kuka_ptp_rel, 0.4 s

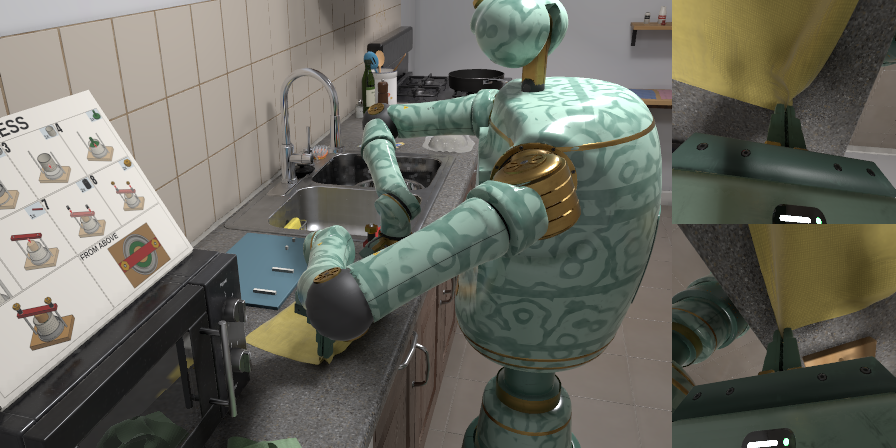R joints 87 21 -115 126 90 -89 66, 287 -70 42, 7 -2 -100, 94 -32 8, 2. L joints 73 38 -95 115 91 -95 1, 383 134 38, 8 -2 -100, -95 30 -8, 2. Torso joints 430. Base. Camera 128 1126 726, 20 -90 -39, -98 -21 -4

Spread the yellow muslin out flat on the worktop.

R: PTP_REL {A1 -2.97, A2 -2.46, A3 -1.99, A4 -0.03, A5 -4.70, A6 -2.46, A7 5.39}
R: GRIP(0.0)
L: PTP_REL {A1 -1.37, A2 -1.04, A3 -1.02, A4 -2.75, A5 1.85, A6 0.09, A7 -1.56}
L: GRIP(0.0)
